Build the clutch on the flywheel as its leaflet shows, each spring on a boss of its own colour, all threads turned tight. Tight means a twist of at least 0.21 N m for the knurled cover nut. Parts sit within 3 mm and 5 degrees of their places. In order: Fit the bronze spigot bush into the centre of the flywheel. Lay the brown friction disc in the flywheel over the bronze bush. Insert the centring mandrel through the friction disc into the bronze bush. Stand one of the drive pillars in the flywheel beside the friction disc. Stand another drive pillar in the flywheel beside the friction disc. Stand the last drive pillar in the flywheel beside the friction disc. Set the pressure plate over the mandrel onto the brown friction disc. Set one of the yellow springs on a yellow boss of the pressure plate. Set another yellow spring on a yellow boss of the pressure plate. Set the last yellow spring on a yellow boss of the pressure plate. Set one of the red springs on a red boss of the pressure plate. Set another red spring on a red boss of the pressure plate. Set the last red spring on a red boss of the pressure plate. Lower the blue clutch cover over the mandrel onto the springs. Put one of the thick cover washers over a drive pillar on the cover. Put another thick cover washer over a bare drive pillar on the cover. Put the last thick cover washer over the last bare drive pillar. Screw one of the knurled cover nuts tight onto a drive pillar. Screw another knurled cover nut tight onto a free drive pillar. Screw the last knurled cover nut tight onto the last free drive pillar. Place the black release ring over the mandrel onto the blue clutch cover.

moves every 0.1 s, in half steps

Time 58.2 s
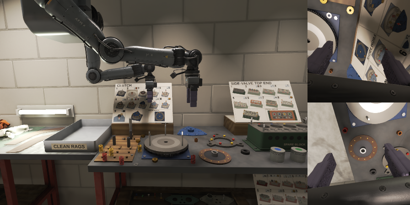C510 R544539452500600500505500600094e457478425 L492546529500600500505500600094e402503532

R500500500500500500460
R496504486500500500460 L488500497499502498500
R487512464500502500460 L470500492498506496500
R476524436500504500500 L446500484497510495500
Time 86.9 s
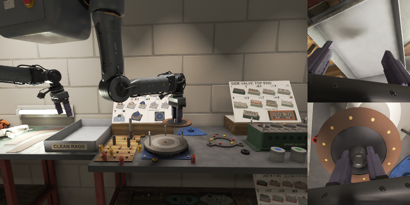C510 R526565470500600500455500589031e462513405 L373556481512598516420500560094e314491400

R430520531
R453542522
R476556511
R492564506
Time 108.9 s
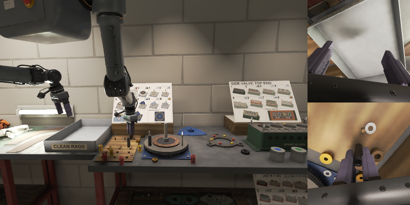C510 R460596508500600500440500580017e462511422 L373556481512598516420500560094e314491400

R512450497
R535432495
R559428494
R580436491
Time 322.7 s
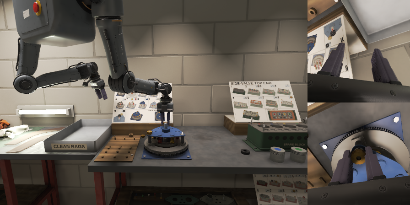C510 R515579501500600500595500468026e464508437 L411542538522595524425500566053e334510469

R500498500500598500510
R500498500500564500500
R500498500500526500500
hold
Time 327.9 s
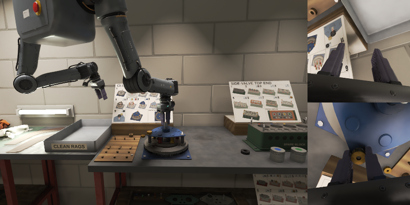C510 R515579500500600500411500454027e481508426 L411542538522595524425500566053e334510469

R500500500500608500500
R500500500500610500500
R500500500500610500500
R500500500500608500500
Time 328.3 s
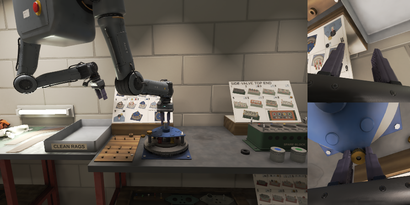C510 R515579501500600500406500534027e473510424 L411542538522595524425500566053e334510469

R500500500500608500500
R500500500500610500500
R500500500500610500500
R500500500500608500500
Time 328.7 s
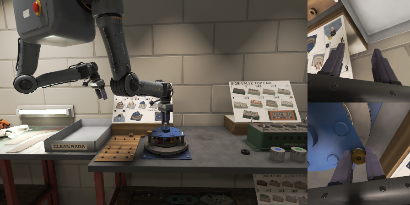C510 R515579501500600500462500592027e469511424 L411542538522595524425500566053e334510469

R500500500500608500500
R500498500500610500500
R500498500500610500500
R500498500500608500500
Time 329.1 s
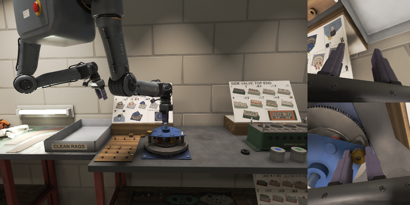C510 R515579501500600500542500591027e467511426 L411542538522595524425500566053e334510469

R500498500500608500500
R500498500500610500500
R500498500500610500500
R500498500500608500500
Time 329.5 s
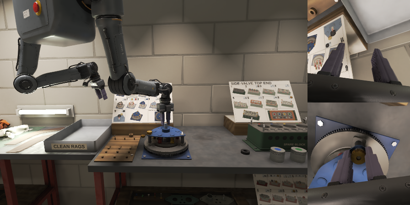C510 R515579500500600500595500530027e465510430 L411542538522595524425500566053e334510469

R500498500500608500500
R500498500500610500500e490490536
R500498500500610500500
R500498500500602500510
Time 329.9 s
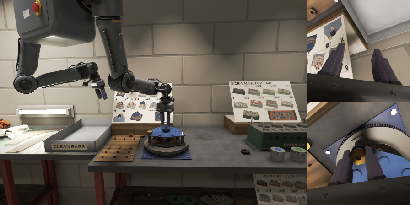C510 R515579501500600500587500450027e463507439 L411542538522595524425500566053e334510469

R500498500500564500509
R500498500500526500500
hold
hold
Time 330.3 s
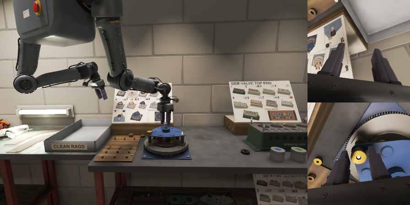C510 R515579500500600500568500427037e462506443 L411542538522595524425500566053e334510469

hold
hold
hold
R500500500500456500500
R500500500500412500500e515516457
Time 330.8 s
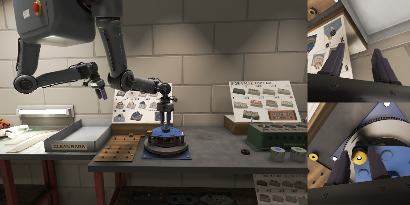C510 R515579501500600500583500445036e462506441 L411542538522595524425500566053e334510469

R499500498500400500500
R500500500500398500500
R501500502501398502500
R500500500501398502500
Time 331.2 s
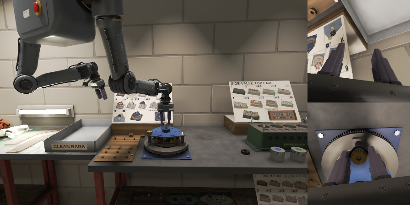C510 R515579501500600499598500520036e465509433 L411542538522595524425500566053e334510469

R499500498500398500500
R500500500500398500500
R500500500501400502500
R500500500501400502500
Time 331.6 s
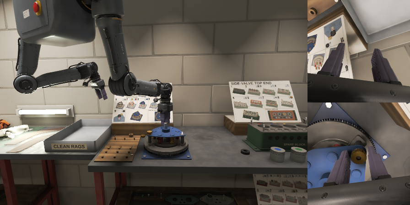C510 R515579501500600499555501583036e467511427 L411542538522595524425500566053e334510469

R500500500501398502500
R500500500501398502500
R500500500500400500500
R500500500500400500500
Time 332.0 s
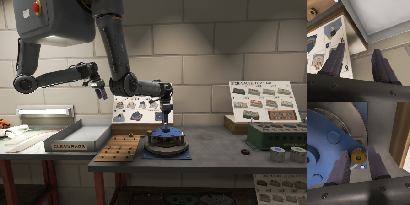C510 R515579501500600499480501598036e468511424 L411542538522595524425500566053e334510469

R500500500501398502500
R501500502501398502500
R500500500500400500500
R500500500500398500500
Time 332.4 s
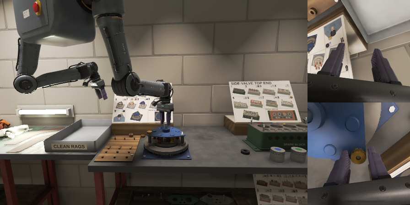C510 R515579501500600499416501555036e471511424 L411542538522595524425500566053e334510469

R500500500501398502500e525496506
R501500502501400502500
R503498501500400500500
R500500500500398500500
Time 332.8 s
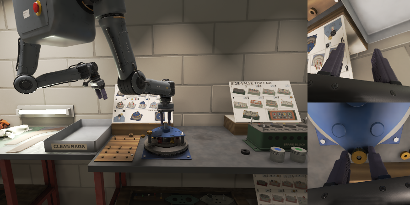C510 R515579501500600500402500479036e477510425 L411542538522595524425500566053e334510469

R498500501500398500500
R500500500498400501500
R500500500498398501500
R500500500501398502500
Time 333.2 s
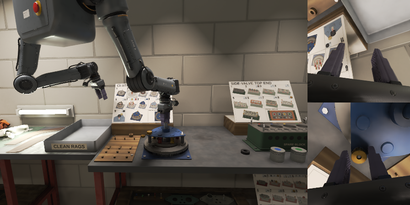C510 R515579501501600500446500416036e485507426 L411542538522595524425500566053e334510469

R500500500501400502500
R500500500500400500500
R500500500500400500500
R500500500498406501464e537478504
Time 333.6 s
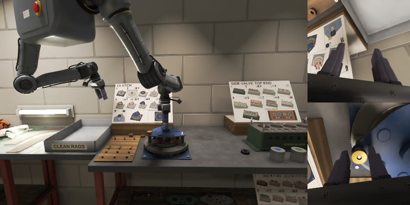C510 R515579500500600500520500402036e497502427 L411542538522595524425500566053e334510469

R500500500498440501500
R498502501501476502500
hold
hold
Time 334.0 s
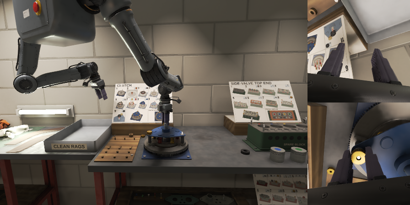C510 R515579500500600500539500408026e499500427 L411542538522595524425500566053e335510469

R501500502
hold
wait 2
R501500502500544500500
R501500502500588500500
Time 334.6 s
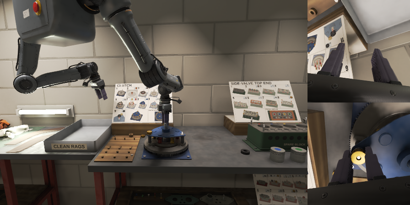C510 R515579500500600500517500401026e498501427 L411542538522595524425500566053e334510469

R501500502500602500500e453526498
R501500502500604500500
R501500502500604500500
R501500502500604500500
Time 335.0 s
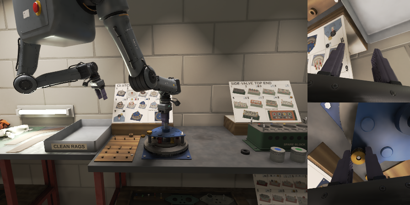C510 R515579500500600500442500419026e488506427 L411542538522595524425500566053e334510469

R501500502500604500500
R500500500500602500500
R500500500500602500500
R500500500500602500500
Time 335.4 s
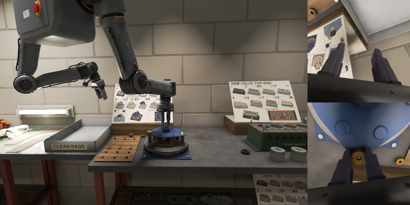C510 R515579501500600500401500484026e478509425 L411542538522595524425500566053e334510469

R500500500500602500500
R500500500500602500500
R500500500500602500500
R500500500500602500500
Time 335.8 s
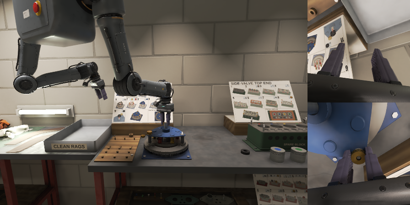C510 R515579501500600500419500559026e472511424 L411542538522595524425500566053e334510469

R500498500500602500500
R500498500500602500500
R500498500500602500500
R500498500500602500500
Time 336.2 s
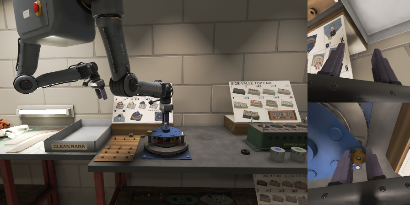C510 R515579501500600500484500599026e469511424 L411542538522595524425500566053e334510469

R500498500500602500500
R498498501500602500500
R498498501500602500500
R498498501500602500500
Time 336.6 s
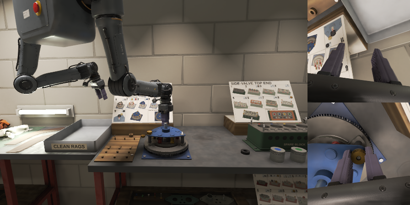C510 R515579500500600500559500580026e466511426 L411542538522595524425500566053e334510469

R500498500500602500500
R500498500500602500500
R500498500500602500500
R498498501500602500500
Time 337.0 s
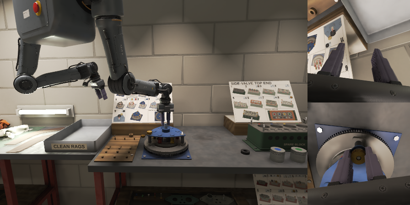C510 R515579500500600500599500514026e465510431 L411542538522595524425500566053e334510469

R500498500500602500500
R501498502500602500500e492488535
R501498502500600500500
R500498500500594500510
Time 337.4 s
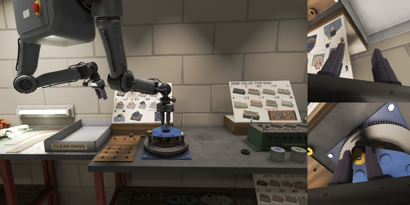C510 R515579500500600500581500441026e463507439 L411542538522595524425500566053e334510469

R500498500500560500500
R500498500500524500500
hold
hold
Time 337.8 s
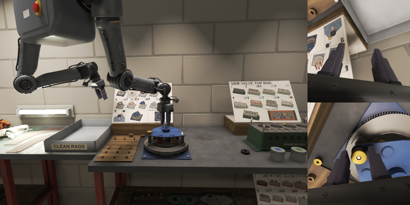C510 R515579501500600500568500427036e461506443 L411542538522595524425500566053e334510469

hold
hold
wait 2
R501500502500456500500
R501500502500410500500e517516457
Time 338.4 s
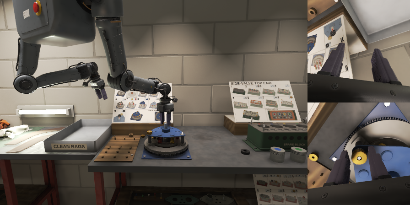C510 R515579501500600500583500445036e462506442 L411542538522595524425500566053e334510469

R499500498500396500500
R498500496501394502500
R498500501501394502500
R501500502500396500500
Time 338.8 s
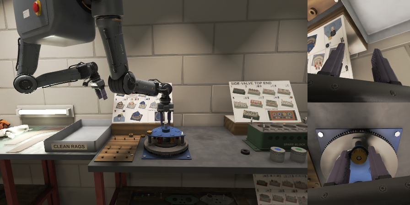C510 R515579501500600499597500523036e465509432 L411542538522595524425500566053e335510469

R500500500500396500500
R500500500501396502500
R500500500501396502500
R502500499503396501500
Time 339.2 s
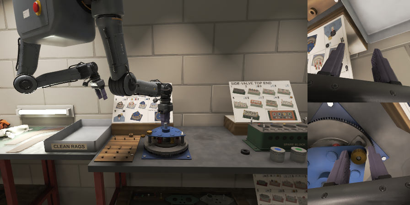C510 R515579501500600499551501586036e467511427 L411542538522595524425500566053e335510469

R500500500502396499500
R500500500500396500500
R500500500500396500500
R501498502501398502500
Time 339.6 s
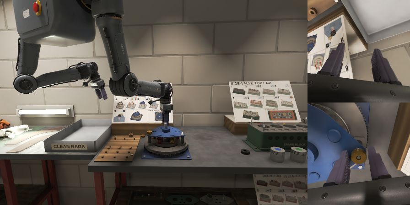C510 R515579500500600500473500596036e468511424 L411542538522595524425500566053e334510469

R498500501501396502500
R501500502500396500500
R500500500500396500500
R502500499500396500500
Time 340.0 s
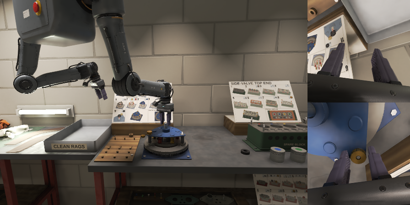C510 R515579501500600500412500547036e471511424 L411542538522595524425500566053e334510469

R500500500500396500500
R500500500498396501500e531492510
R500500500498396501500
R500500500501396502500
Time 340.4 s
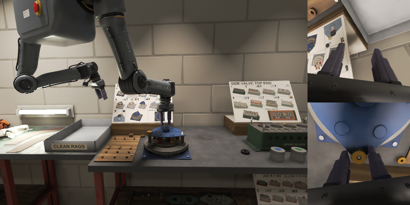C510 R515579501500600500405500468036e478509425 L411542538522595524425500566053e335510469

R498500501501396502500
R500500500500396500500
R503500501500396500500
R500500500500396500500
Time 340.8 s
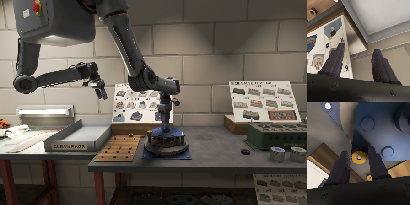C510 R515579501500600500458500409036e487506426 L411542538522595524425500566053e335510469

R500500500498396501500
R500500500498396501500
R501498502501398502500
R499500498501404502464
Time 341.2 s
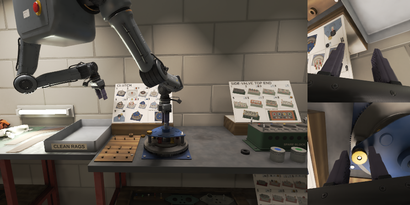C510 R515579501500600500535500406036e499501427 L411542538522595524425500566053e334510469

R499502498500438500500
R500502500500476500500
hold
hold
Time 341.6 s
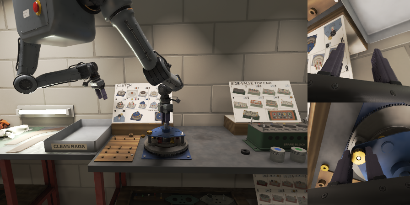C510 R515579500500600500553500415027e502499427 L411542538522595524425500566053e334510469

hold
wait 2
R501500502500546500500e476514500
R501500502500590500500
R501500502500604500500
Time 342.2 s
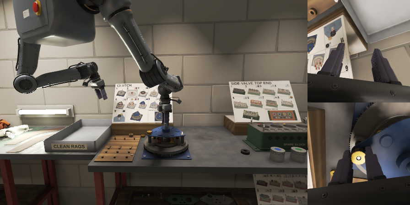C510 R515579500500600500522500402026e498501427 L410542538522595524425500566053e334510469

R501500502500606500500
R501500502500606500500e446524499
R501500502500606500500
R501500502500606500500
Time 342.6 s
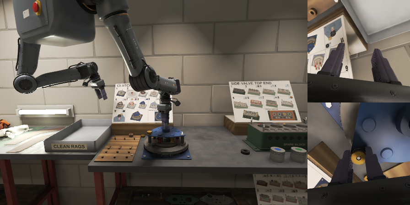C510 R515579500500600500444500417026e487506426 L410542538522595524425500566053e334510469

R500500500500606500500
R500500500500606500500
R500500500500606500500
R500500500500606500500
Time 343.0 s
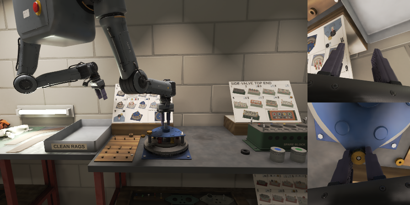C510 R515579501500600500401500484026e477509425 L411542538522595524425500566053e334510469

R500500500500604500500
R500500500500604500500
R500500500500604500500
R500498500500604500500
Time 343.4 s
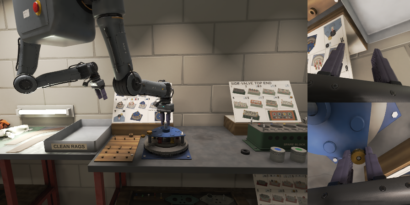C510 R515579501499600500420500560026e471511424 L411542538522595524425500566053e334510469

R500498500499604498500
R500498500499604498500
R500498500500604500500
R500498500500604500500
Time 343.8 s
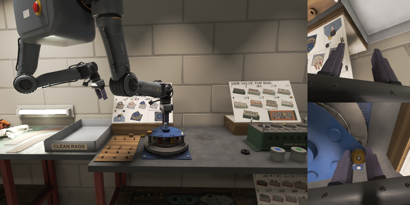C510 R515579501500600500488500599026e468511424 L411542538522595524425500566053e334510469

R500498500500604500500
R500498500500604500500
R500498500500604500500
R500498500500604500500
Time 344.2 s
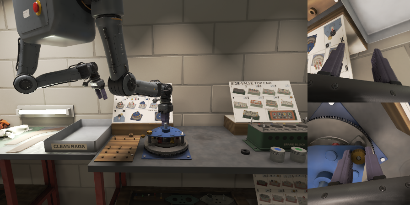C510 R515580500500600500564500577026e466511427 L411542538522595524425500566053e334510469

R500498500500604500500
R500498500500606500500
R500498500500606500500e495494527
R500498500500606500500
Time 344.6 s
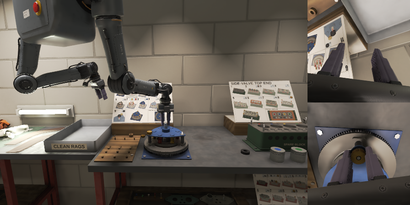C510 R515579500500600500600500508027e464509433 L411542538522595524425500566053e334510469

R499498503500608500500
R501498502498608501500
R501500502498600501510e494486534
R500500500497564499508
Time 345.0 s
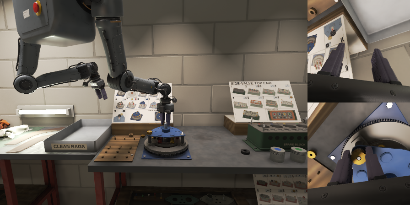C510 R515579501500600500576500435027e462507441 L411542538522595524425500566053e334510469

R499500498499526498500
hold
hold
hold
hold
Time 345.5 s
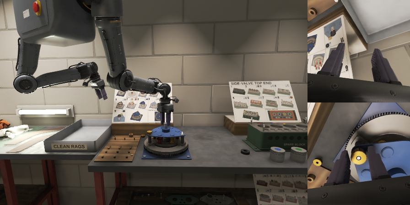C510 R515579501500600500568500427036e461506442 L411542538522595524425500566053e334510469

hold
R498474501500494500500
R495452503500486500507e541510470
R489456505500466500500e544512462
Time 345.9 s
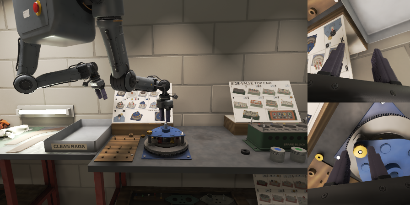C510 R514573501501600500574499433036e465507439 L411542538522595524425500566053e334510469

R481474507499446503500e529508464
R474490510499436503500e508506474
R476502511500432500500
R474508510500432500500
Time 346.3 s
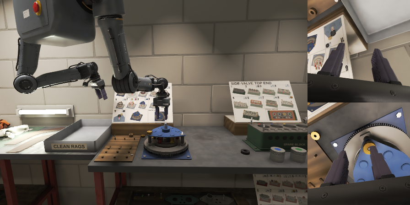C510 R509571503500600499597500476043e468509433 L411542538522595524425500566053e335510469

R474508510501434502500
R476508511501434502500
R478508510500434500500
R478506510500434500500
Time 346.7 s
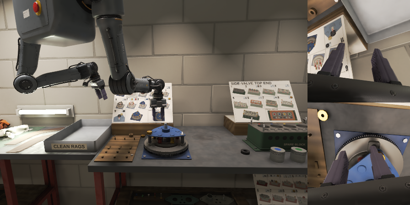C510 R504573506500600499596500527043e466510430 L411542538522595524425500566053e334510469

R478506510500436500500
R476508509501434502500
R474508510501434502500
R476508511502434499500
